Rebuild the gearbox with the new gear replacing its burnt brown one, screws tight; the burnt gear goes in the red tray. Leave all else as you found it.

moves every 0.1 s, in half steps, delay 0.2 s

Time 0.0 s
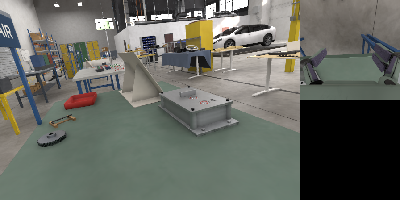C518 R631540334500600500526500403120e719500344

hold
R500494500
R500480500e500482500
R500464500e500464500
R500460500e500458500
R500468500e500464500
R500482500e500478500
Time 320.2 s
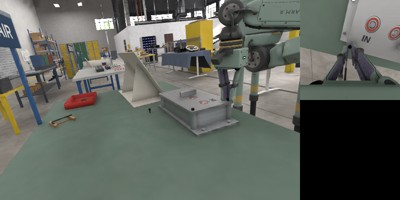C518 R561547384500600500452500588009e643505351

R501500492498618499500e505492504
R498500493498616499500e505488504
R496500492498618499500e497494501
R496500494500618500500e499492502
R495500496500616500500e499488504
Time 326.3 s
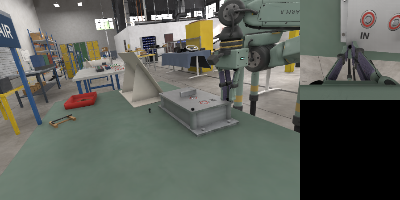C518 R561547383500600500470500595009e643505351

R498498493499620502500e504500501
R496498492499620502500e499496502
R496498494498616499500e501484504
R495498496498616499500e501486503
R492498497500618500500e496496499
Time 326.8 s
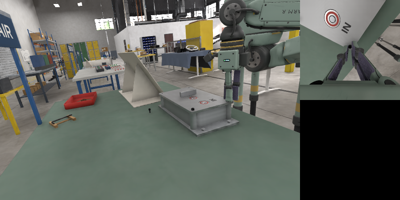C518 R561547382500600500566500575009e644505351

R494498498500620500500e496494501
R494498500499620502500e497490503
R493498502500618500500e491502497
R495498503500620500500e492500497
R496498505500620500500e496494501
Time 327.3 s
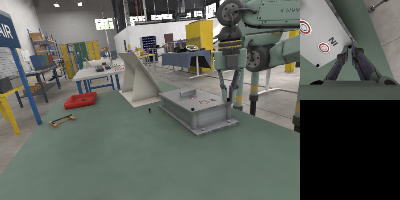C518 R559547381500600500593500464009e643503351

R496498505500616500500e492502497
R498498506500612500510
R499498504500574500509e489528488
hold
R500500500500504500500
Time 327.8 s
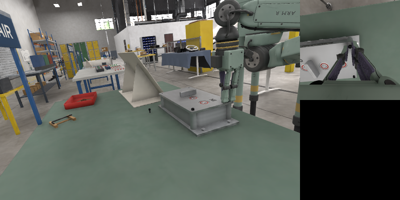C518 R558547383500600500513500401011e640506350

hold
R500500500
hold
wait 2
R501500498500450500500
R502500494500400500500
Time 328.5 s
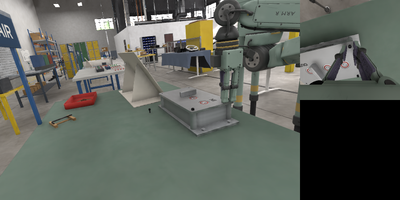C518 R558547383500600500508500400018e639507349

R504500493500382500500e529438527
R504500495500380500500
R505500497500380500500e517466518
R505500497499380502500e511498506
R505500497499384502500e511496506
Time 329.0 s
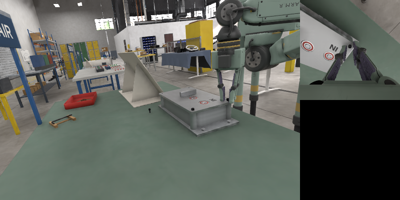C518 R559547381501600500585499447018e644495354

R506498500502382501500e509496505
R508498503502380501500e508500503
R506500502500384500500e506492506
R505502504500384500500e504490506
R504500506500380500500e504490506
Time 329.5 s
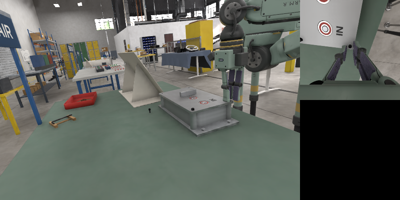C518 R560547381500600500585500553018e647494356

R503500505500380500500e503490505
R503500505500382500500e499498502
R500500506500380500500e497508495
R498500506500384500500e496500499
R496500505500384500500e496494501
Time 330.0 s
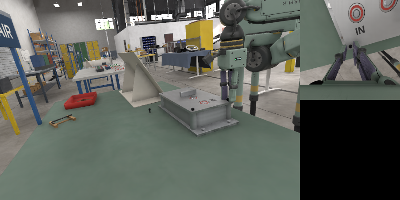C518 R561547383500600500488500599018e648491357

R496500505500386500500e496504494
R496500505502386501500e492514491
R494500504500382500500e494506494
R493500502500380500500e491500497
R494500500500382500500e493504496
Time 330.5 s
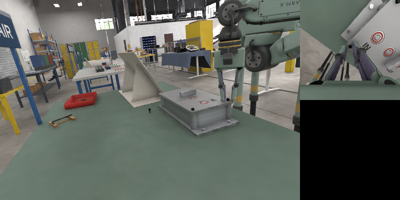C518 R560547384500600500406500535018e646492356

R494500498500382500500e493506496
R494500498500388500482e499482508
R496500499500428500500
R498500499500472500500
hold
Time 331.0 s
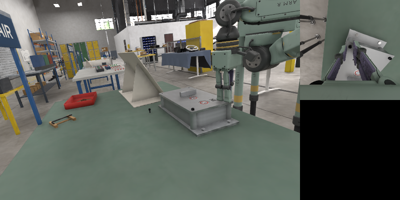C518 R559547384500600500420500440018e644491356

hold
hold
R500500500500506500500
R504500501500546500500
R506500502500592500500
